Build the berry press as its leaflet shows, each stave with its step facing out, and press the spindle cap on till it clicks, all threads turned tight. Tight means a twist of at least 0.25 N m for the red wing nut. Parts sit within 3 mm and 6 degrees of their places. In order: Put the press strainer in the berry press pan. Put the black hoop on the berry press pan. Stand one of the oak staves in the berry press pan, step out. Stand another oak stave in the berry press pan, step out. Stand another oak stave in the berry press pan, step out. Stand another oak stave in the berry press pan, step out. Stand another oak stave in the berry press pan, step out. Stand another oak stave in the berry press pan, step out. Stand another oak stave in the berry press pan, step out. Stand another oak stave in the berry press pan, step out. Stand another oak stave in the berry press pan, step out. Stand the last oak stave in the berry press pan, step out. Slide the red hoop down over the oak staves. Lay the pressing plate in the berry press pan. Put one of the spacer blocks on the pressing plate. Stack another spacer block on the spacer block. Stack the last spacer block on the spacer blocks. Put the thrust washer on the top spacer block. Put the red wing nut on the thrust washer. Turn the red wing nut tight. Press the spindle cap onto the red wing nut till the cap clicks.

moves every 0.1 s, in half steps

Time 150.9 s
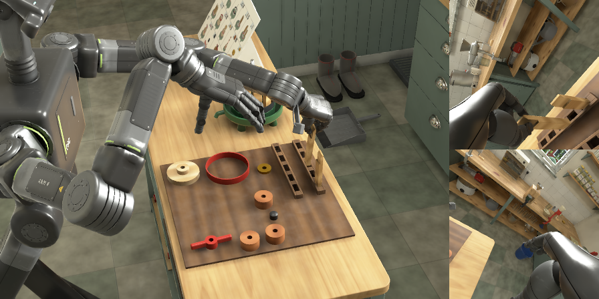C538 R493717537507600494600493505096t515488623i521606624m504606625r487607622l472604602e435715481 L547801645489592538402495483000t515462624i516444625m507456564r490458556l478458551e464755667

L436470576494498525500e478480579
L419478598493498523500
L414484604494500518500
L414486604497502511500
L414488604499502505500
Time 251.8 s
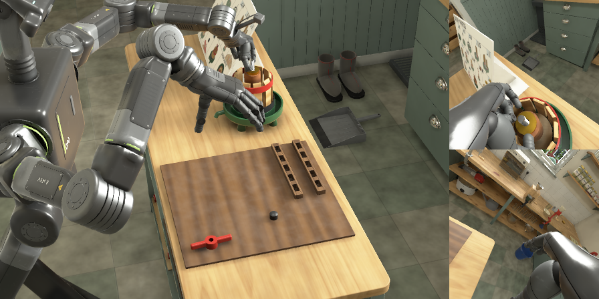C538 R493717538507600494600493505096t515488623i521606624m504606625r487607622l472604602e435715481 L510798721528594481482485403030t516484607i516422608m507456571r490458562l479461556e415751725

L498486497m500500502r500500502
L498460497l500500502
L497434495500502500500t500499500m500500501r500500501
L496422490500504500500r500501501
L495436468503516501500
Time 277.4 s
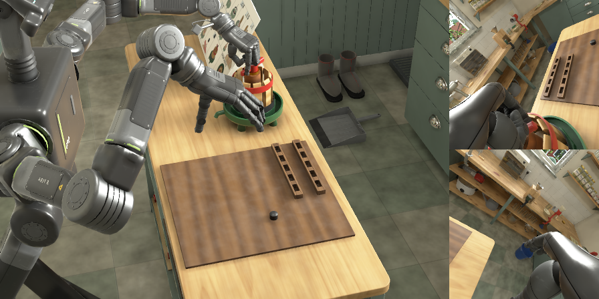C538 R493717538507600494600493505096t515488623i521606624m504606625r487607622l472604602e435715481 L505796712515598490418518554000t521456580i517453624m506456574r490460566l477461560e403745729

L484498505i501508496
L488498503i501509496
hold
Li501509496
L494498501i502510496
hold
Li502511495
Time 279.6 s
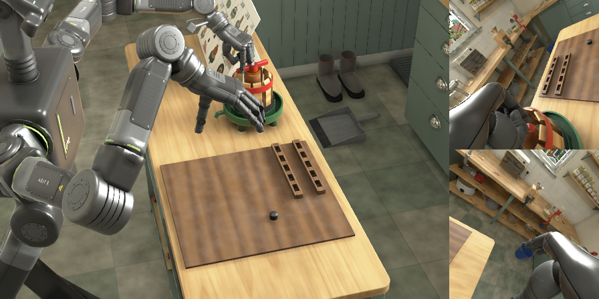C538 R493717537507600494600493505096t515488623i521606624m504606625r487607622l472604602e435715481 L501796715515598490418518555000t521456580i517452624m506456574r490460566l477461560e399743730

L498498501500500500500
Li502511495
L497496502i501510496
hold
Li502510495
Li503512495
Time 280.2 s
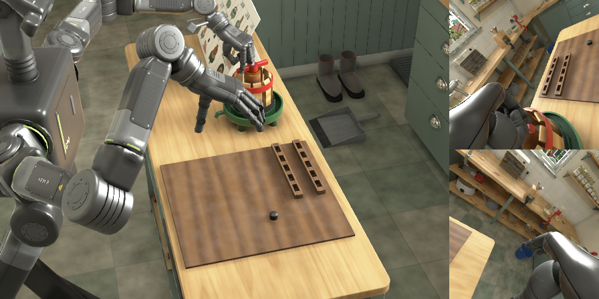C538 R493717538507600494600493505096t515488623i521606624m504606625r487607622l472604602e435715481 L502796714515598489418518555000t521456580i517454624m506456574r490460566l477461560e400743729

L496484500
L498462492i502511495
L498440489i503511494
L499430491i502507496
L500444493i498494503
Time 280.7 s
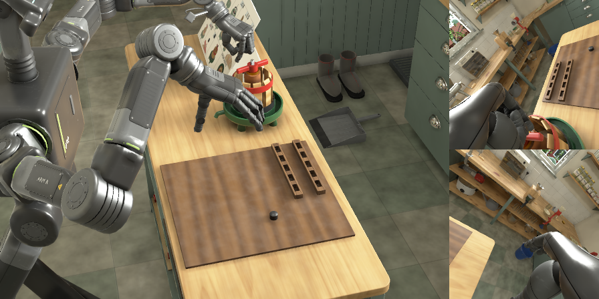C538 R492716538507600494600493505096t515488623i521606624m504606625r487607622l472604602e435715481 L501785713515598490418518554000t521456580i520464619m506456574r490460566l477461560e399742730

Li498489506
L501492497i498490505
hold
Li500498501
hold
Lt500499508i499490503m500500504
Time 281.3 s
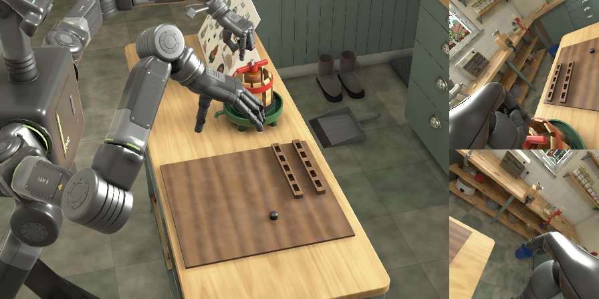C538 R492717538507600494600493505096t515488623i521606624m504606625r487607622l472604602e435715481 L502783713515598490418518555000t521456580i518453624m506456574r490460566l477461560e399742730

L498496497t498508529i500474505m499495523
Lt496533542i501456502m499472544l501500500
Lt495551533i506455498m500448543
Lt497545514i506471497m501446525l501500500
Lt499527500i505482496m502467506
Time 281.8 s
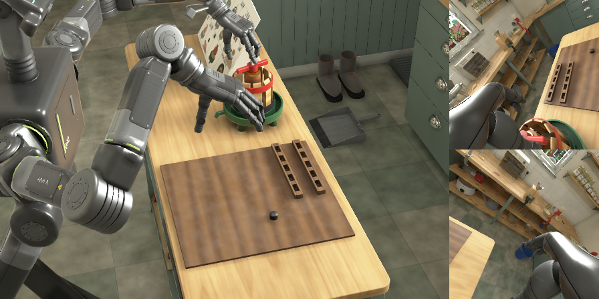C538 R492717538507600494600493505096t515488623i521606624m504606625r487607622l472604602e435715481 L502783713515598490418518555081t516502626i522402627m506409625r490460566l478461560e399742730

Lm501484500
hold
hold
L502502473500496500500t499494501i500502501m500503500
L507508446501492502500t499488501i500508501m500509500
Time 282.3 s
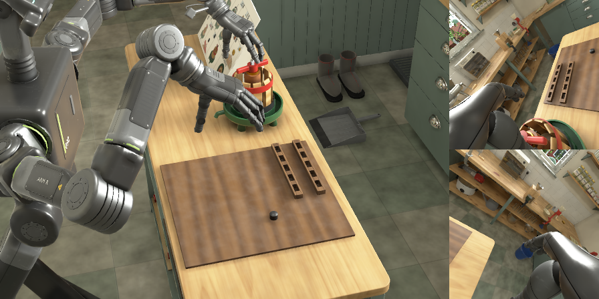C538 R492717538507600494600493505096t515488623i521606624m504606625r487607622l472604602e435715481 L502783711515598490418518554096t515510624i524395625m506394625r490460566l478461560e399742730

L513522414502488503500t500486501i500511501m500512500
L516534396504484502500t500488500i500512500m500512500
L520544380503482505500t500489500i500511500m500512500
L520546380502480503500t500488500i500511500m500512500
L520548375502480503500t500487500i500511500m500512500
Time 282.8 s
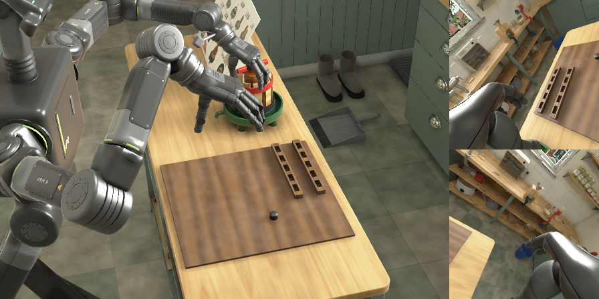C538 R492717538507600494600493505096t515488623i521606624m504606625r487607622l472604602e435715481 L506793686512599494410514542061t515490625i524414626m506414625r490460566l478461560e407746728

L519546378502482503500t500489500i500511500m500512500e569530474
L519546378503482505500t500491500i500512500m500512500e577540465
L518546379502480503500t500500499i500501500m500501500e582546454
L515546378502480503500t500494499i500504499m500504499r500499498l501500498e582550446
L515548378502482503500t500498500i500504500m500503500r500499500l501500500
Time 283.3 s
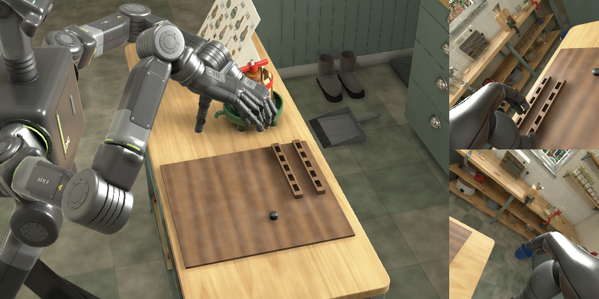C538 R493717538507600494600493505096t515488623i521606624m504606625r487607622l472604602e435715481 L511805655509600498404509528039t515479624i524425625m506426625r490460566l478461560e426757718

L516544380502482503500t500497500i500504500m500504500l501500500
L514548381500480504500t500501500i500501500m500501500r500500501
L514546384500480504500t500498500i500502500m500501500
L514546388500480504500t501493499i500504499m500504499r500500498l500500498e567544403
L515544395500480504500t500499500i500501500m500501500r500500499l500501500e561536400
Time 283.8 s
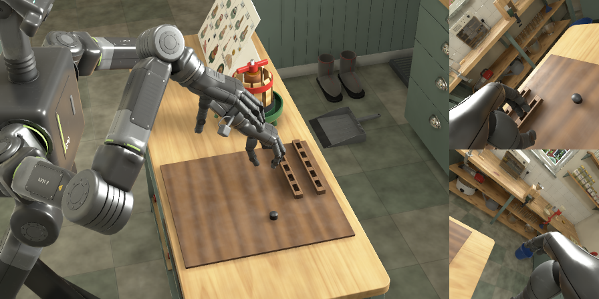C538 R493717537507600494600493505096t515488623i521606624m504606625r487607622l472604602e435715481 L515818626505600499401505511028t515474624i524431625m506431625r490460566l479461559e445770696

L515544402501480506500t500502500r500500501l500500501
L514542407500480504500r500500501l500500501
L513544417500480504500
L510542443501486502500
L504538467501492502500
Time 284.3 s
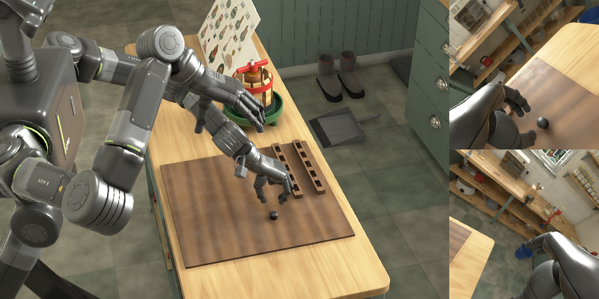C538 R493717537507600494600493505096t515488623i521606624m504606625r487607622l472604602e435715481 L519829604500600501400500495030t515476624i524431625m506431625r490460566l479461560e454778672

L500522488
hold
hold
hold
hold
hold
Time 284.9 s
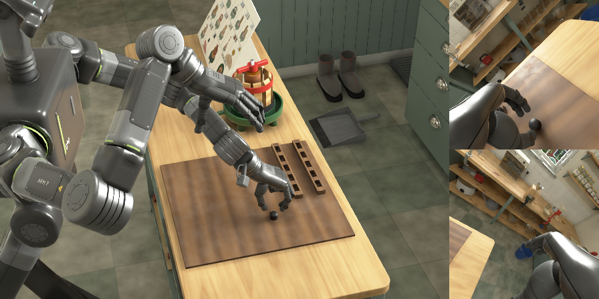C538 R493717537507600494600493505096t515488623i521606624m504606625r487607622l472604602e435715481 L519832602500600501400500493030t515476624i524431625m506431625r490460566l479461560e454779669

hold
L498500504
hold
hold
hold
L499510503t500496500i500505500m500505500
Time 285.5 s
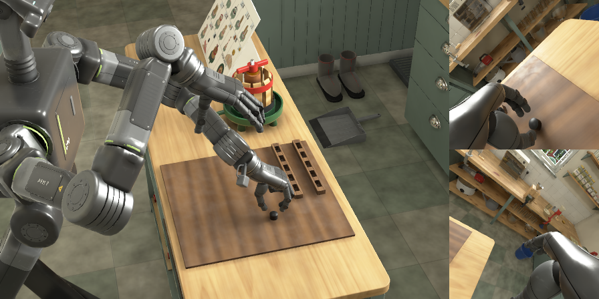C538 R493717537507600494600493505096t515488623i521606624m504606625r487607622l472604602e435715481 L519833603500600501400500494030t515476624i524431625m506431625r490460566l479461560e454780670

L499524503
L498532501497500499500t500496500i500505500m500505500
L498528501t500497500i500505500m500505500e496506498
L499516503t500497500i500505500m500505500
Lt500497500i500505500m500505500
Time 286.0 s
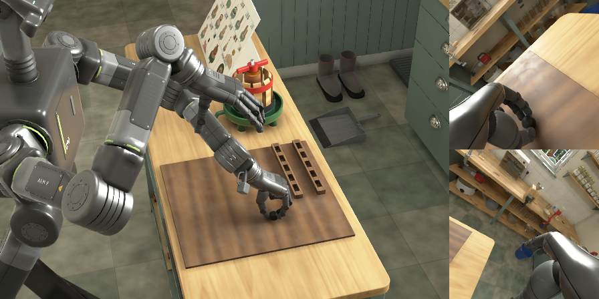C538 R493717537507600494600493505096t515488623i521606624m504606625r487607622l472604602e435715481 L519839603500600499400500494018t515471624i524439626m506439625r490460566l479461560e453781669

Lt500501500m500499500
Lt500493498i499503498m500503498r500500499l500500499
Lt501484495i499506497m499507496r500500497l501500497
L498496501
L498478501t502486496i499506498m500506498r500500497l501499497
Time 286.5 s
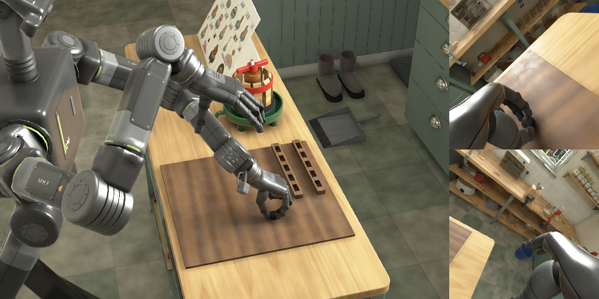C538 R493717537507600494600493505096t515488623i521606624m504606625r487607622l472604602e435715481 L519839603500600500400500493015t515469623i524440625m506440624r490460563l479461557e453781669

L498456501i499507498r500500497l501500497
L498446501m500507498l501500498
L498452501t501486496r500500497l500500498
L498472501l500500498
L499486503t501485496m500507497r500499497l500500498
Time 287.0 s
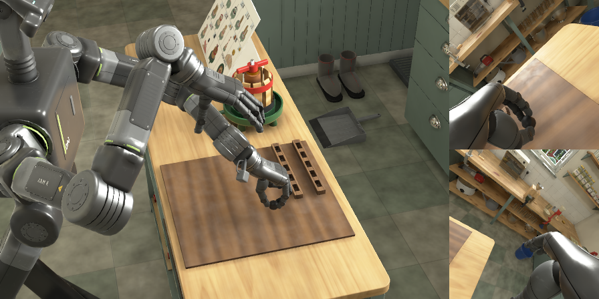C538 R492717537507600494600493505096t515488623i521606624m504606625r487607622l472604602e435715481 L519829603500600500400500493014t515469624i524440625m506440625r490460559l479460553e454778671

Li498508498l500499498
Lt502485495r500499498
Lt502484495i498508497m499508496r500499498l500499499
L497490514i498509497l500499499
L496474535t502483494r499499499
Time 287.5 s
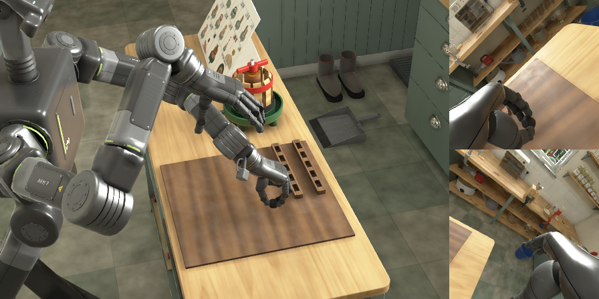C538 R493717537507600494600493505096t515488623i521606624m504606625r487607622l472604602e435715481 L519828604500600500400500493014t515469624i524440625m506440625r490458556l478459551e454778671

L496456566r499498499
L493448593t502482494e482468579
L492444613i498510496m500509496e471462595
L492442622t502482494e464460595
L492444625e456460590
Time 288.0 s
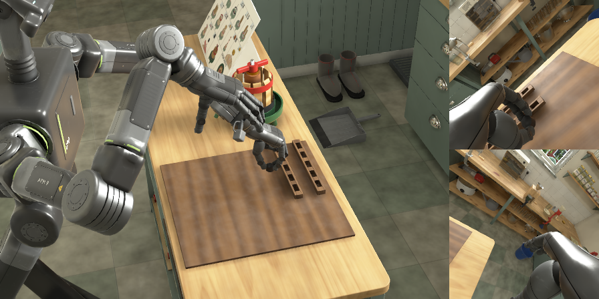C538 R492717537507600494600493505096t515488623i521606624m504606625r487607622l472604602e435715481 L518815629501600499400500493014t515469624i523440625m506440625r490457556l478459551e448770691

L491446627501500502500e448460588
L490448626e444458581
L489448628e439456577
L489450628e437458569
L489452628e434456564
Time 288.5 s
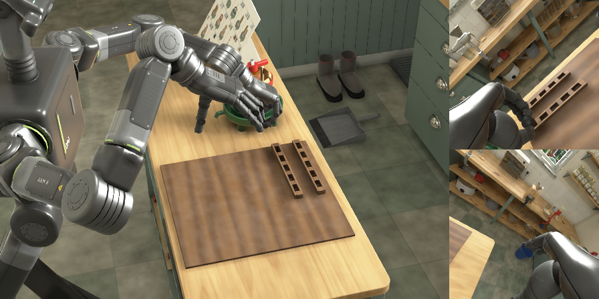C538 R493717537507600494600493505096t515488623i521606624m504606625r487607622l472604602e435715481 L516804658500600500400500493014t515469624i523440625m506440625r490457556l478459551e434760712

L488452629e435460554
L488452629e435464547
L487454625502502499500e440464539
L486458623
L486456623
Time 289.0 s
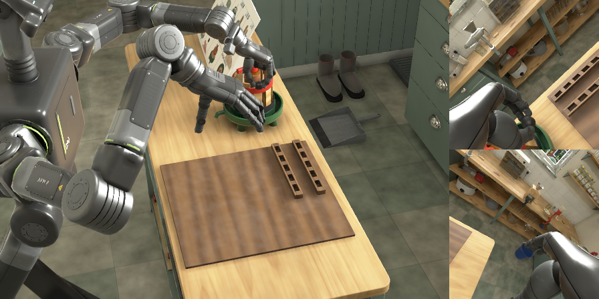C538 R493717538507600494600493505096t515488623i521606624m504606625r487607622l472604602e435715481 L513792694500600501400500494014t515469624i523440625m506440625r490457556l478459551e418750723

L487456618
L487458613
L484460608
L485476587
L487500552
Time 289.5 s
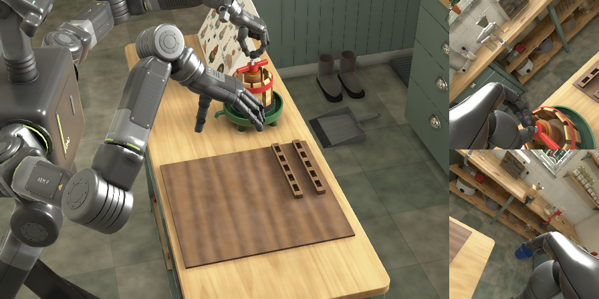C538 R492717538507600494600493505096t515488623i521606624m504606625r487607622l472604602e435715481 L510784720500600500400500494014t515469624i523440625m506440625r490457556l478459551e409745727

L493518519503500501500
L498512504
hold
Lt501482494
hold
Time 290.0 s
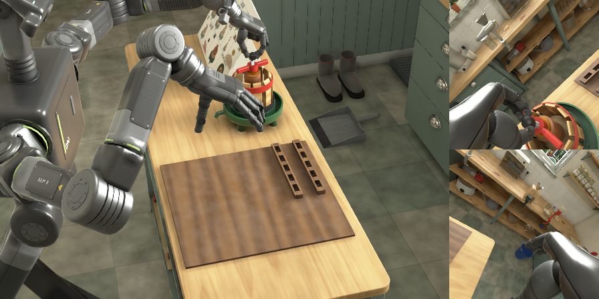C538 R493717538507600494600493505096t515488623i521606624m504606625r487607622l472604602e435715481 L510786722500600501400500494014t515469624i523440625m506440625r490457556l478459551e408746727

hold
hold
hold
L497496495
hold
hold
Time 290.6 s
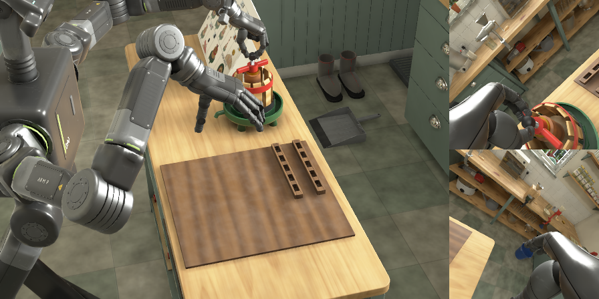C538 R493717538507600494600493505096t515488623i521606624m504606625r487607622l472604602e435715481 L510786722500600501400500494014t515469624i523440625m506440625r490457556l478459551e408746727

hold
L498498497
L497500495499500498500
L497502495
L495506496501500497500
L496508498
L496508498
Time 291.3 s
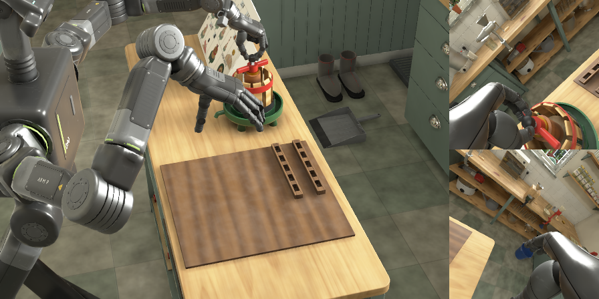C538 R493717538507600494600493505096t515488623i521606624m504606625r487607622l472604602e435715481 L510788721501600501400501494014t515469624i523440625m506440625r490457556l478459551e407746728

L499508498
L499510498
L498510497
L498512497
L498516497
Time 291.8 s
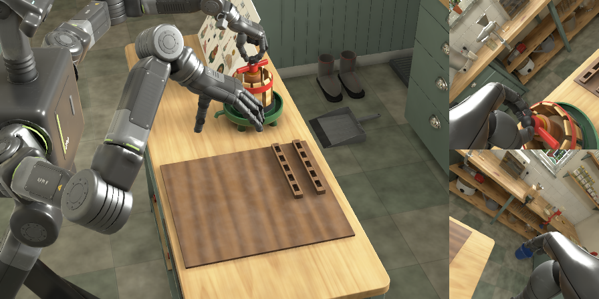C538 R492717538507600494600493505096t515488623i521606624m504606625r487607622l472604602e435715481 L510790721502600501400502494014t515469624i523440625m506440625r490457556l478459551e407746728

L498520497
L498524497
L499498498
hold
hold
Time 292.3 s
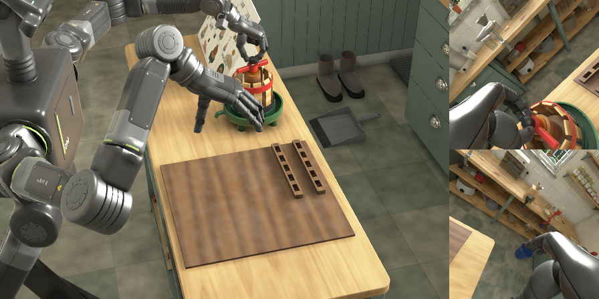C538 R492717538507600494600493505096t515488623i521606624m504606625r487607622l472604602e435715481 L510790721502600501400502494014t515469624i523440625m506440624r490457556l478459551e407746728

hold
hold
hold
L498496497
L498492497
L498490497
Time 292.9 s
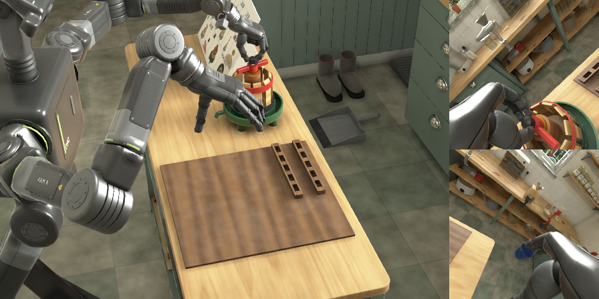C538 R493717538507600494600493505096t515488623i521606624m504606625r487607622l472604602e435715481 L510790721501600501400501494014t515469624i523440625m506440625r490457556l478459551e407746728

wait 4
L498496497
hold
hold
hold
Lt501488497i499506499m500506498
Lt500498500i500501500m500501500
Lt500501500i500499500m500499500
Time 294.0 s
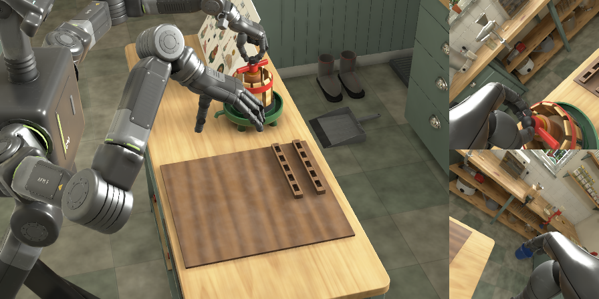C538 R493717538507600494600493505096t515488623i521606624m504606625r487607622l472604602e435715481 L510789721502600501400502494016t515471624i523439625m506439625r490457556l478459551e407746728

Lt500501500i500498500m500499500
Lt500501499i500498499m500498499
Lt500502500i500497500m500498500
Lt500507500i500492500m500490500r500502502l500501502
Lt501512500i500487500m500486500r500501504l500501503
Lt501512500i500486500m500486500r501503504l501503504
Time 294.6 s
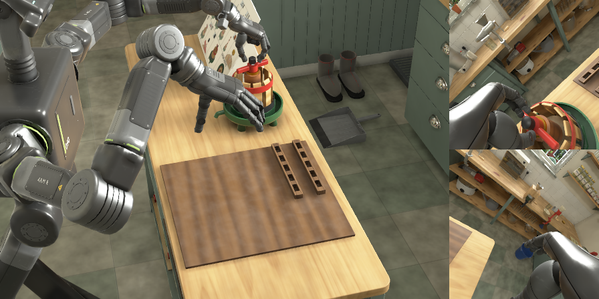C538 R492717538507600494600493505096t515488623i521606624m504606625r487607622l472604602e435715481 L510789721501600501400502494034t515478624i523430625m506429625r490458558l478459553e407746728

Lr500501506l501501505
Lr500500504
Lr500500504l500499503
L496486498l500500502
L496460498r500500502
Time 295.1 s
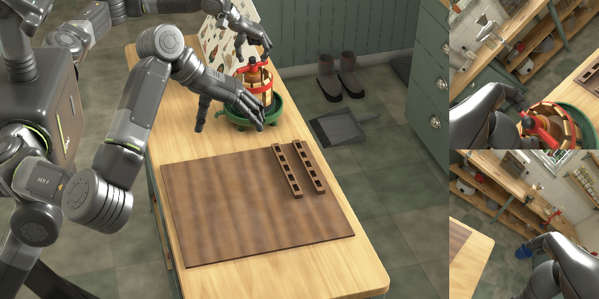C538 R493717538507600494600493505096t515488623i521606624m504606625r487607622l472604602e435715481 L510789721501600501400501494050t515486624i523421625m506421625r490460564l478460558e407746728

L488436496
L466426490r500500501l501500501
L441424484
L423432481
L423444481
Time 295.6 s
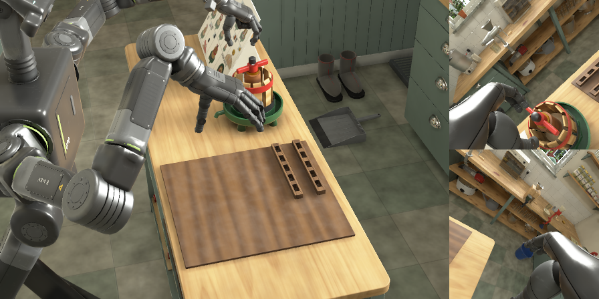C538 R493717538507600494600493505096t515488623i521606624m504606625r487607622l472604602e435715481 L500773719502600502400502494050t515486624i523421625m506421625r490460566l479461560e399741730

L434458484
L455470488
L477484493
hold
hold
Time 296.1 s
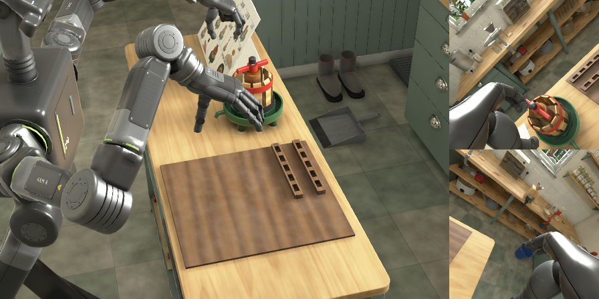C538 R492717538507600494600493505096t515488623i521606624m504606625r487607622l472604602e435715481 L490766717502600501400502494050t515486624i523421625m506421625r490460566l479461560e391737731

hold
hold
hold
hold
hold
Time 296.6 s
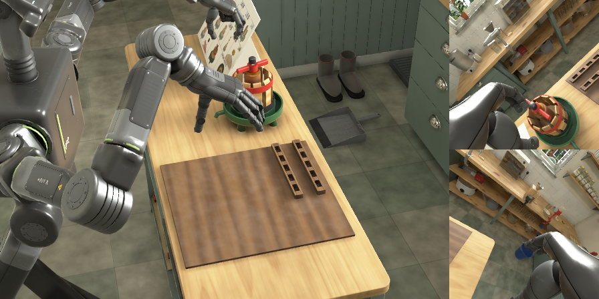C538 R492717538507600494600493505096t515488623i521606624m504606625r487607622l472604602e435715481 L490766717501600501400502494050t515486624i523421625m506421625r490460566l479461560e391737731

hold
hold
hold
